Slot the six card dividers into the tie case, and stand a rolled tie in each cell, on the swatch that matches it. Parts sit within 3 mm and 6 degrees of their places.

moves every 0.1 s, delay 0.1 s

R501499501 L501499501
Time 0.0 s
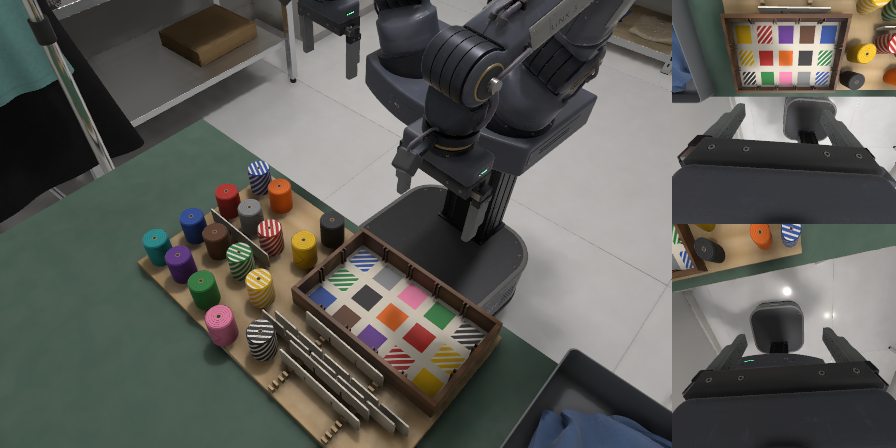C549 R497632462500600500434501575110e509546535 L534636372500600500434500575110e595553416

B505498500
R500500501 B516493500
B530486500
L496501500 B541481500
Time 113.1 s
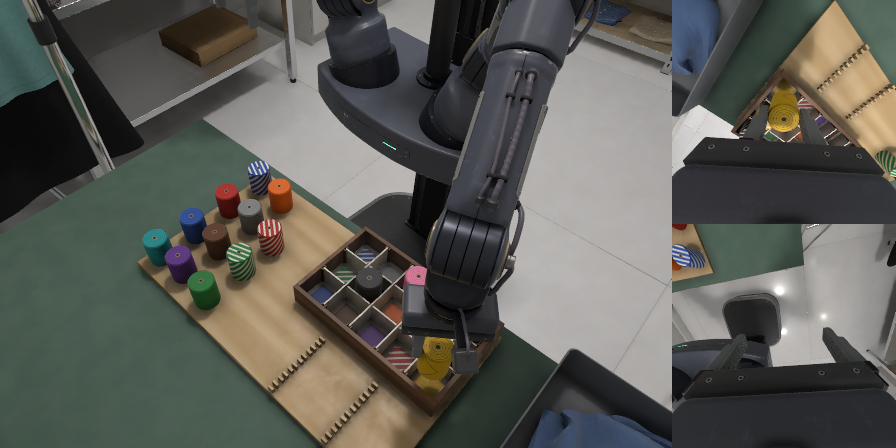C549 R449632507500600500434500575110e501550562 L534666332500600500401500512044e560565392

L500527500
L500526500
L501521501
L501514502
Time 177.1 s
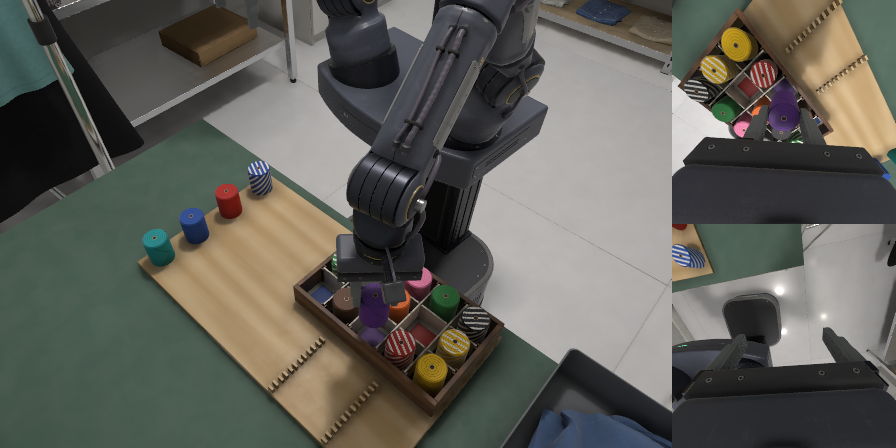C549 R449632507500600500434500575110e501550561 L514663352500600500400500499044e549559404

hold
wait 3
L500500502
hold
L500499501
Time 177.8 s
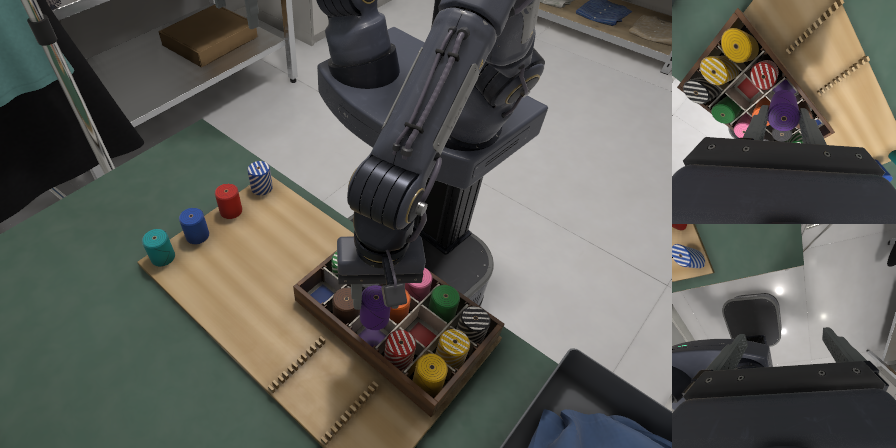C549 R449632507500600500434500575110e501550562 L513663352500600500400500499044e549559404

hold
hold
L500505500
L500512500
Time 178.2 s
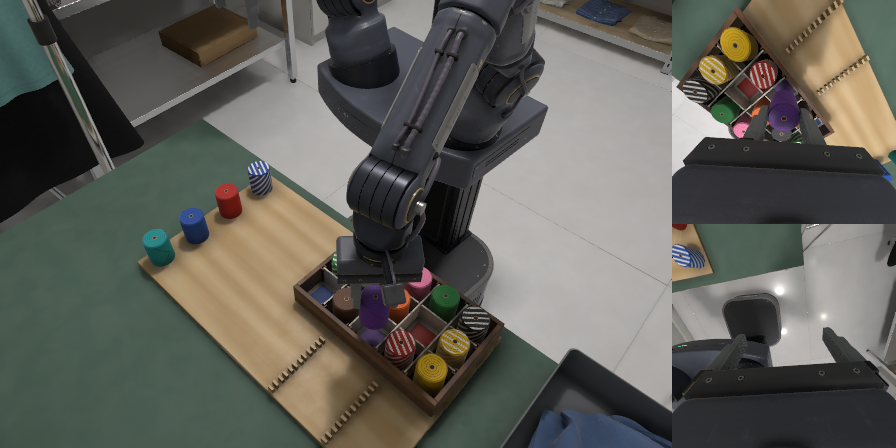C549 R449632507500600500434500575110e501550562 L513664352500600500400500499044e549559404

L501521501
L501527501
L501526500
L500521500
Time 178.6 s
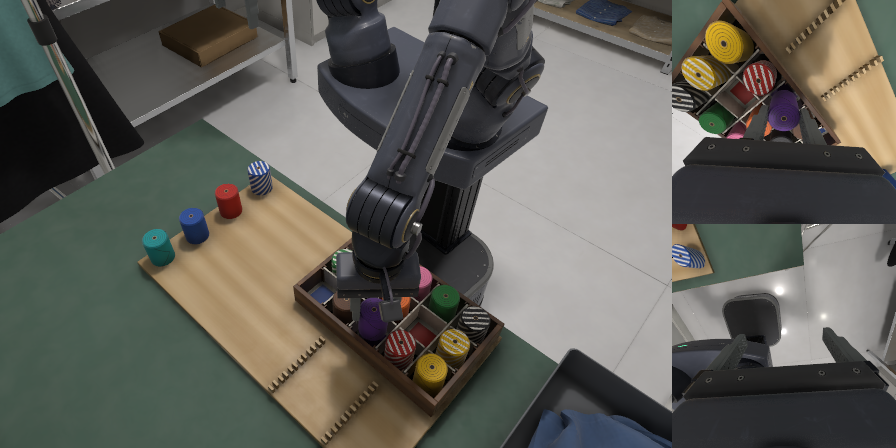C549 R449632507500600500434500575110e501550562 L513674351500600500400500499044e545563400

L500515501
L501508501499500500513
L501503501
L500500501500500500500
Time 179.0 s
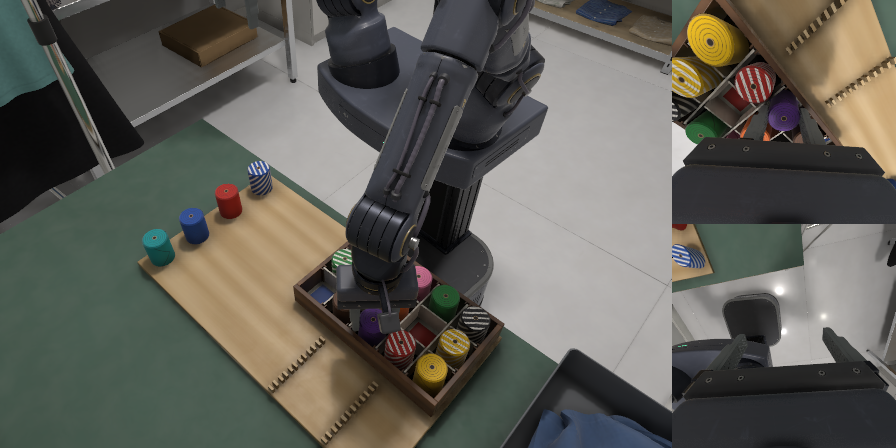C549 R449632507500600500434500575110e501550562 L513679352500600499400500499044e544565399

L500500501
hold
L501499500
hold
hold
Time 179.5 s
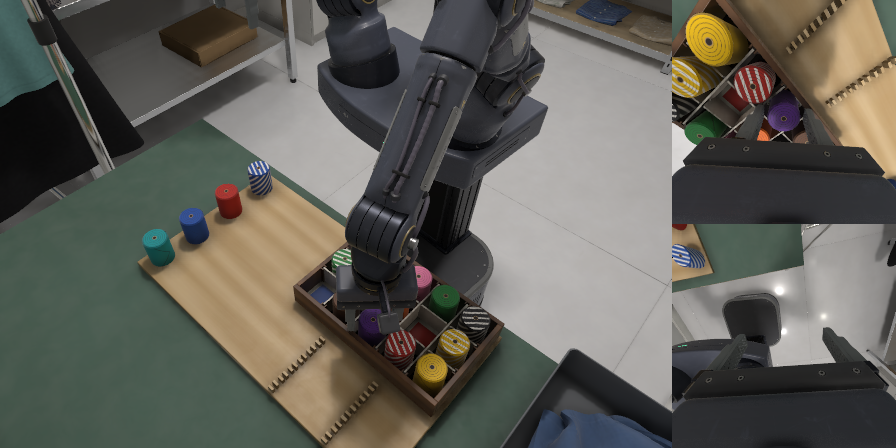C549 R449632507500600500434500575110e501550562 L513679352500600500400500499057e543565399

hold
L501492501
L500485502
L494481507
L487480514
